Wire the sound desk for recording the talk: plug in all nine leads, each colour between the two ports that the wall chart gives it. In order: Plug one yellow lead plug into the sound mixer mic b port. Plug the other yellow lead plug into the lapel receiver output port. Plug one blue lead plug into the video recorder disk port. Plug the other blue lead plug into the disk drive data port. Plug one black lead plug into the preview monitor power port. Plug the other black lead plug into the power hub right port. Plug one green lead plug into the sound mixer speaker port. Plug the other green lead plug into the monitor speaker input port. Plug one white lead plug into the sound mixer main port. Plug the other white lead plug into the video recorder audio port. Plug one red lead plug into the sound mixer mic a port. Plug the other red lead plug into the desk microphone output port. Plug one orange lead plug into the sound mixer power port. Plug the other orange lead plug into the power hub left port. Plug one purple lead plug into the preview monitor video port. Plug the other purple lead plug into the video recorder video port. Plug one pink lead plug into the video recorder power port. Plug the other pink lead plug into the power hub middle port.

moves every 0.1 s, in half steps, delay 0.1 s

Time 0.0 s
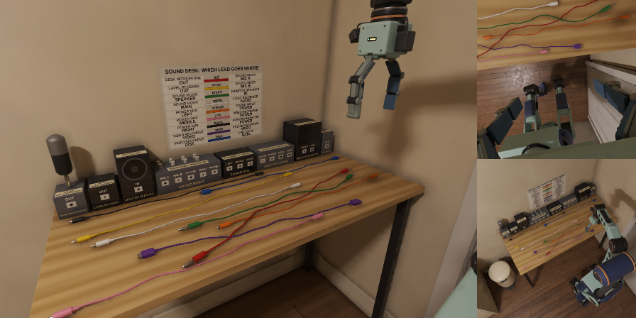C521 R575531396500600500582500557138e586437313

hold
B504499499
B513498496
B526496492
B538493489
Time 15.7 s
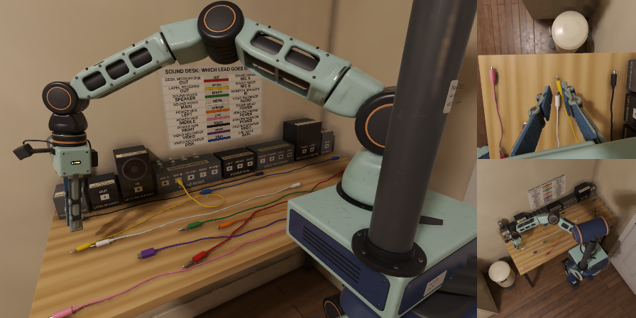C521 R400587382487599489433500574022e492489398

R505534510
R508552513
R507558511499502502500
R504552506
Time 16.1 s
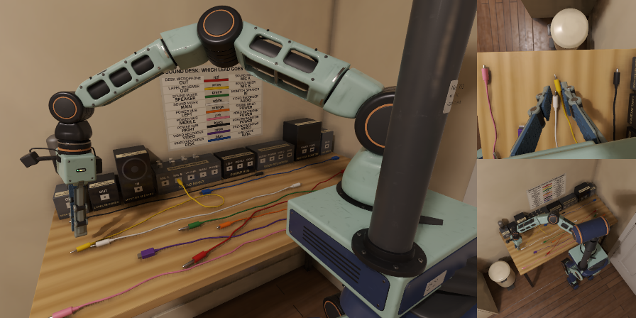C521 R402595384487599488433500575022e491492401

R501540503
R500528500
R500520500
R500510500
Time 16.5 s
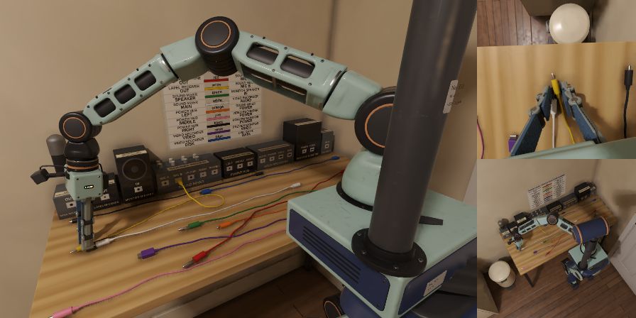C521 R402603384487598488434500575022e489496401

hold
R500502500500500500497
R500502500500500500490
R500502500500500500490
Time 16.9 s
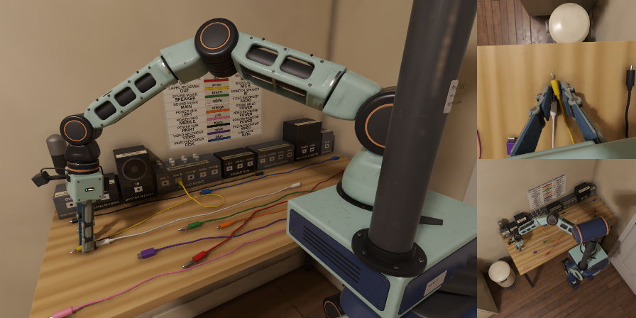C521 R402604384486598489434500575017e489496401

R500500500500500500486
hold
hold
hold
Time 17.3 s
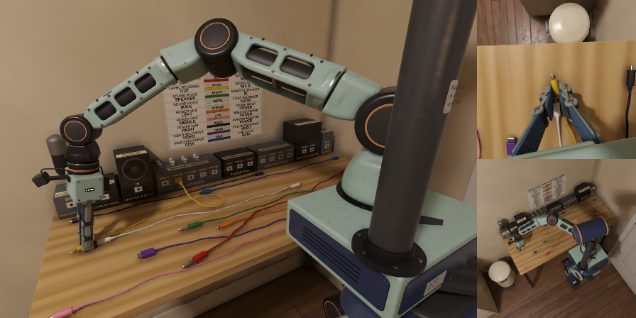C521 R402604384487598489434500575012e489496401

hold
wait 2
R499484504
R496470505
R496464505
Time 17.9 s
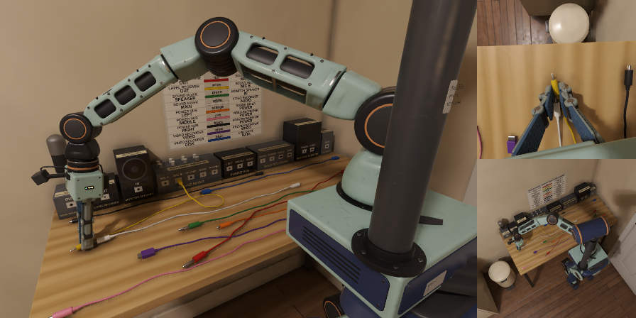C521 R402601385486598488434500575012e490494401

R496470505
R499480504
R499494502
hold
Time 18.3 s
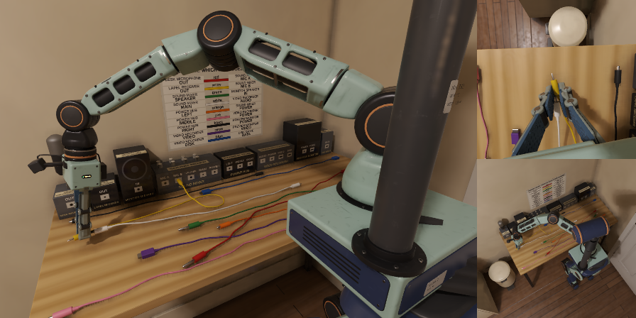C521 R401596386486598489434500575012e491492401

hold
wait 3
R501500498
hold
hold
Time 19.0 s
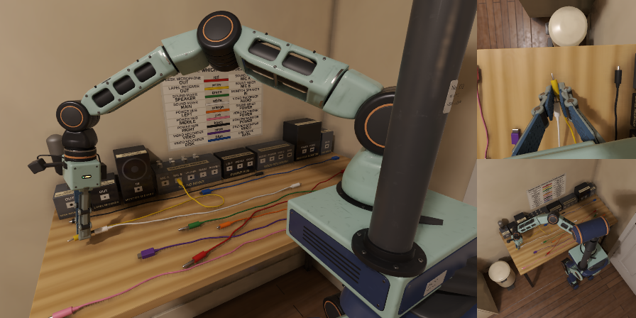C521 R401596385486598489434500575012e491492401

hold
R500518500
R500536500
R500540500
R500528500500500500510
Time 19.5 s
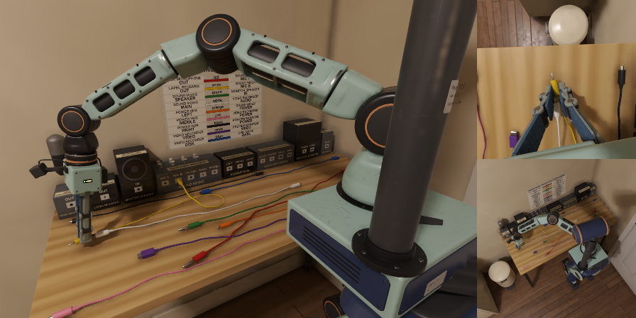C521 R401602385487598488434500575012e490496401

R500514500500500500505
hold
hold
hold
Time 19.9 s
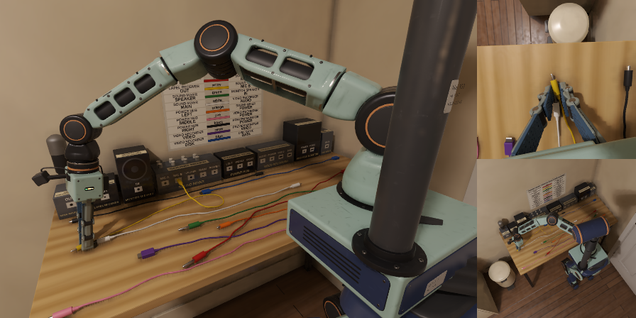C521 R401604385487598488434500575017e489497401

R497502497
R496502494500500500492
R495502496500500500483
hold
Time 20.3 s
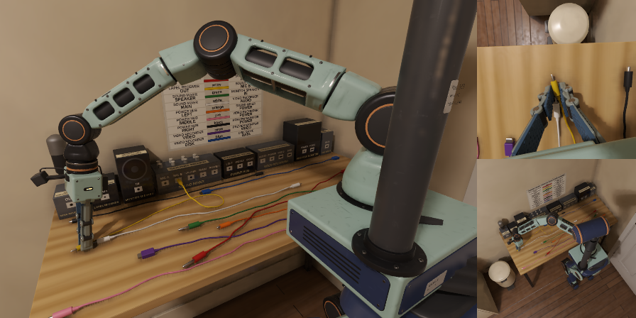C521 R401604385487598489434500575012e489497400

hold
hold
hold
R499484504500508500500
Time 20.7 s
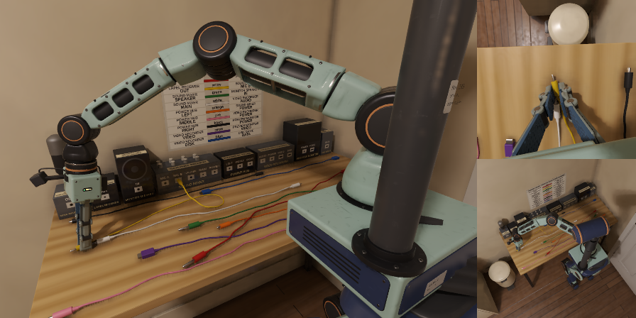C521 R401604385487598489434500575012e489497400

R499464508500518500500
R499450515500526500500e514470502
R500450519499532497500
R500458521499536497500
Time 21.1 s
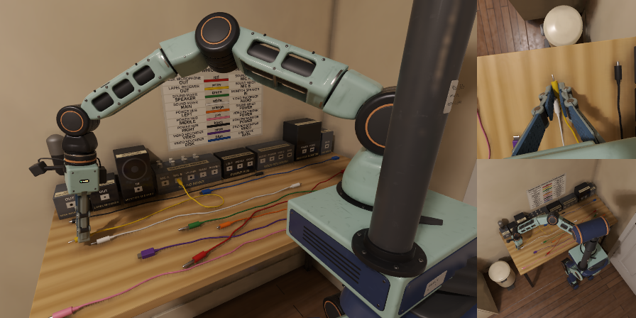C521 R401596387485598491446500584012e491491400

R498468520500538500500
R500478521500538500500
R500484521500538500500
R500488521500538500500
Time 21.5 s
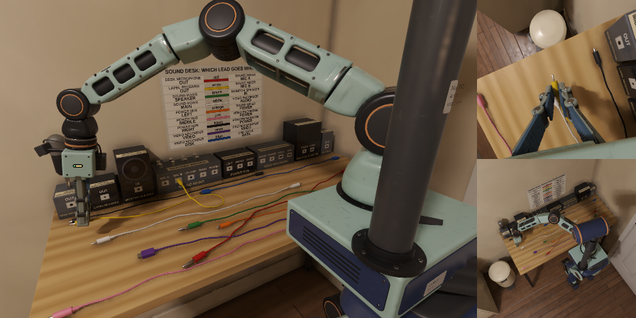C521 R400589392483598495472500596012e493486398

R500490521501536498500
R500492521501536498500
R500494521500538500500
R500496521502538501500
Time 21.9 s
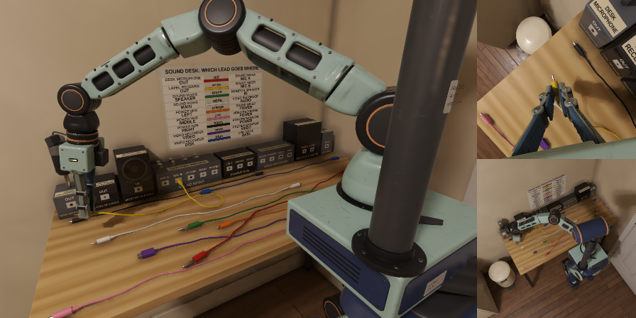C521 R400587396483599500501501600012e493484396

R500498521500538500500
R500500521500538500500
R500500521500538500500
R500498519500538500500
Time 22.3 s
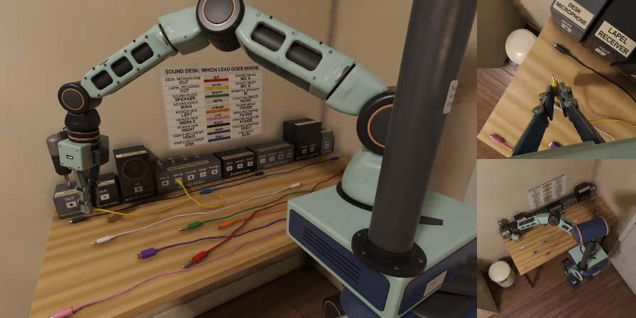C521 R400587401483598505530501595012e492483393

R500498521501536498500
R501500523503536499500
R500502521502538501500
R500502519500538500500
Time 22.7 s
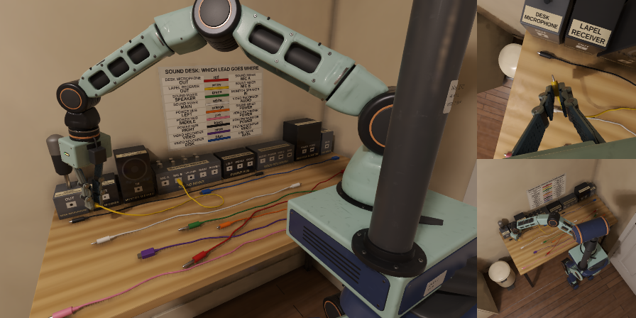C521 R400587406486599510556500583012e490484390

R500502521500536500500
R500506521500536500500
R500506521500532500500
R500510519500528500500
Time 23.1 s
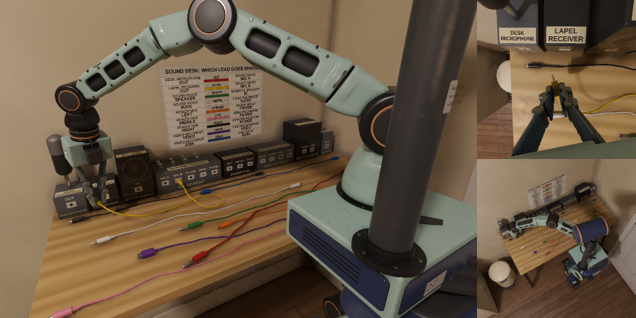C521 R400588410489599513576500564012e488487388

R498516520500526500500
R496528524500522500500
R496534526500516500500
R495526522500510500500
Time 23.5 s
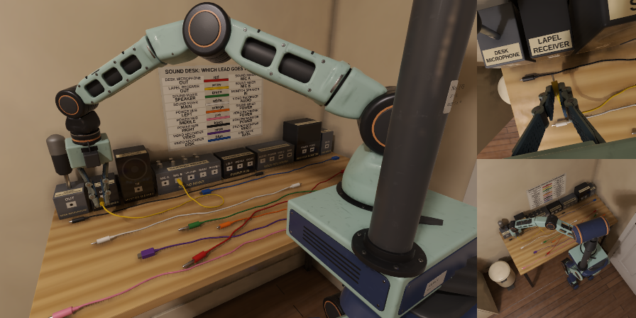C521 R400592415492599515587500550012e486493389

R496510513
R498500508
hold
hold
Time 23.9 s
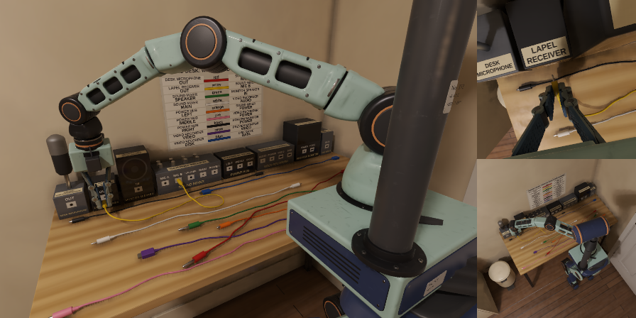C521 R399594418492599515588500547012e485495390

hold
R496502511500502500500
R493502521
R493502523
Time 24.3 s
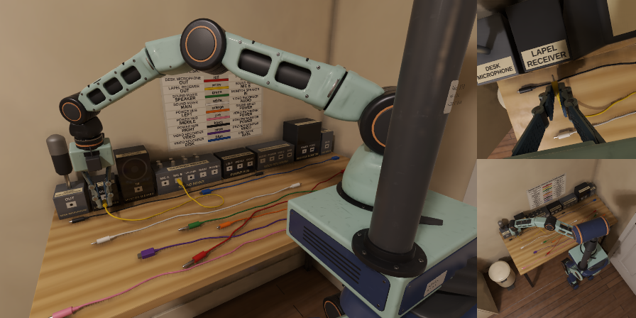C521 R398595420492599515589500546012e484497390

R493500517
R491500514
R491498516
R492498518
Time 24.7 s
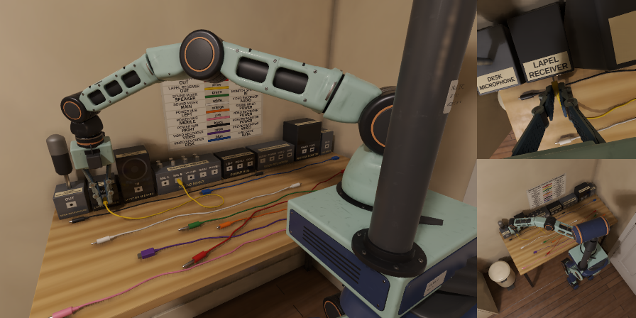C521 R397594423493599514589500546012e483501392

R489498520
R489498522
R488498523503502503500
R488498523
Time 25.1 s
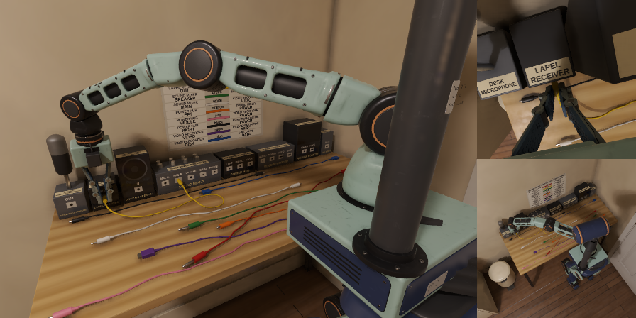C521 R396594425493599514589500546012e482505392

R492498518
R499500504
R504502495
R504502493
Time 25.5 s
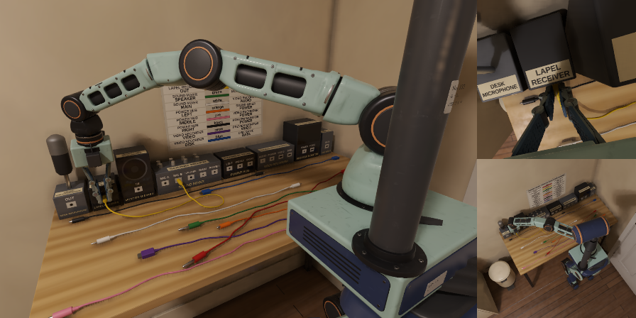C521 R396595425492598515589501546012e483502392

hold
hold
R503502497499500497510
R503498497
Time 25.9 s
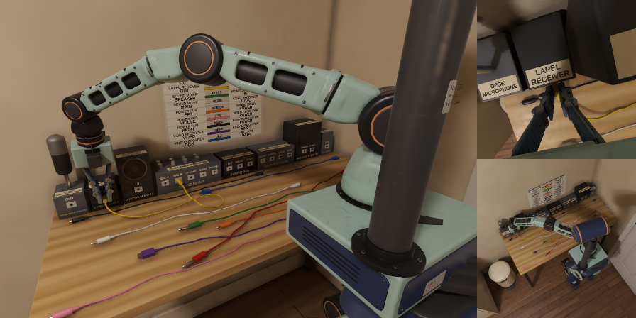C521 R396595425492598516589500546013e483502392

R504480493
R509460490500498500509
R529452488500488500500
R547456490500478500500
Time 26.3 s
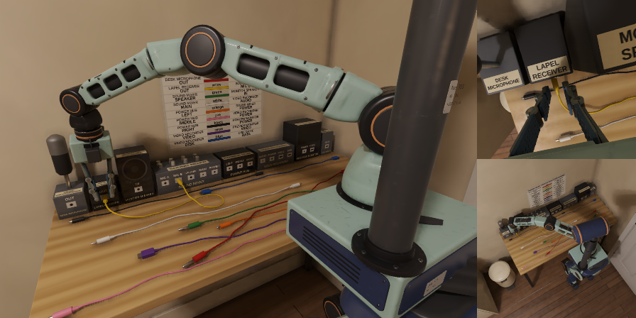C521 R399588423491598515587500549030e486493391

R559470498500470500500e553416524
R564490504498464499500
R563500512498464499500
R561500513500464500500
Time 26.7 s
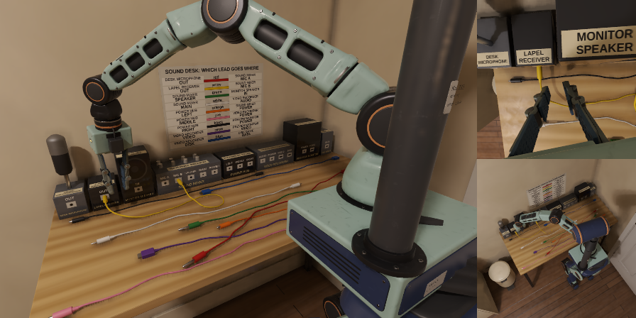C521 R412585424487598513572500569030e498477397

R560500515501464498500
R560502517499464497500
R556502520498464499500
R558502523500462500500
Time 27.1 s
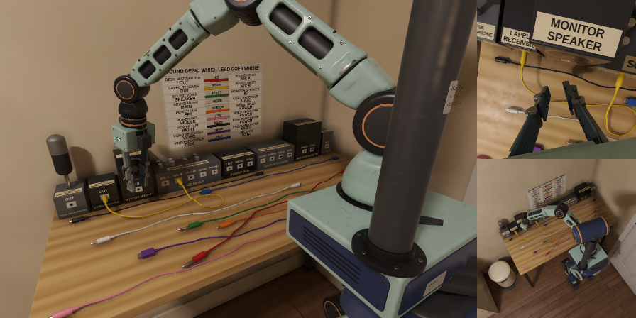C521 R425585428484598509550500587030e509470403

R557502525500464500500
R555502526501464498500
R556502529501464498500
R553502530498464499500
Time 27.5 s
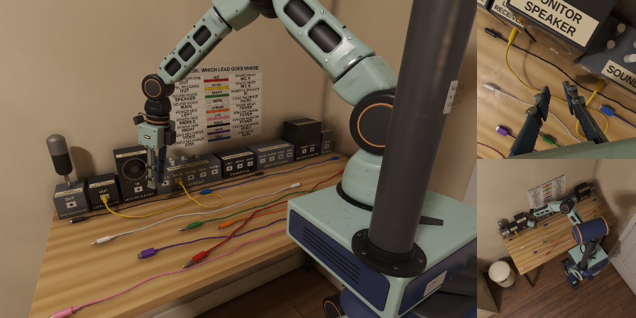C521 R438585433483598505524499597030e519466410

R553502532498464499500
R551504531500464500500
R551504529500464500500
R553502530500464500500
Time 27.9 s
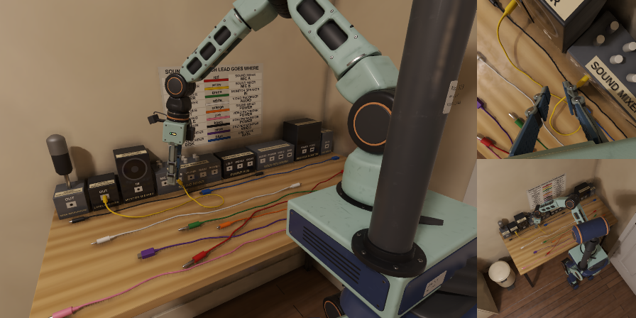C521 R449586440482598500496500600030e530465418

R555502531501464498500
R553502532501464498500
R551504531498464499500
R550504529498466499500
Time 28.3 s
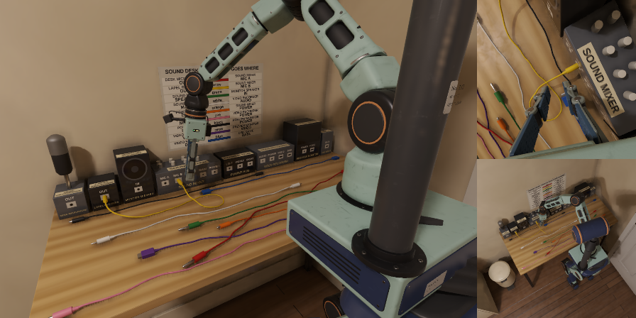C521 R461586447483598495469500595030e540467425

R541502524500472500500
R529502516500480500500
R518502510500488500500
R509502505500494500500
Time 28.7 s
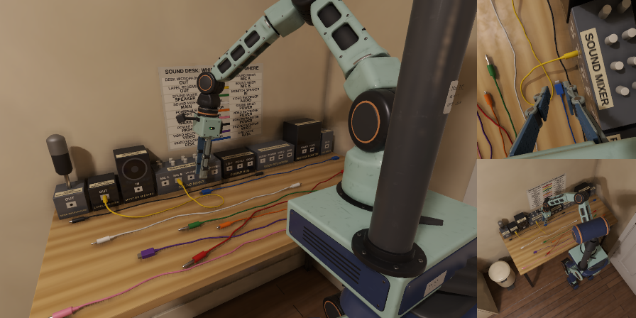C521 R468587451484598492454500589030e546468428

R502500501
hold
hold
hold
R518510510501500498497
